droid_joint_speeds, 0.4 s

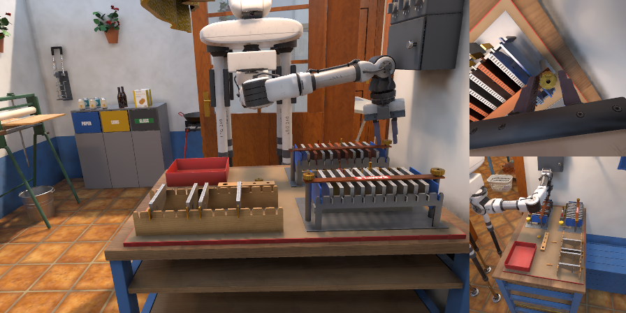R joints 3 95 -81 96 95 -89 -63, 614 410 139, 0 17 -99, 40 90 15, 35. Torso joints 682. Base. Camera 1578 -3 391, -96 -6 -29, -5 100 -5

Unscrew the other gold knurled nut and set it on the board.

[0.00, 0.05, -0.05, 0.00, 0.04, 0.05, 2.23, 0.69, 0.001, 0.000, 0.000, 0.000]
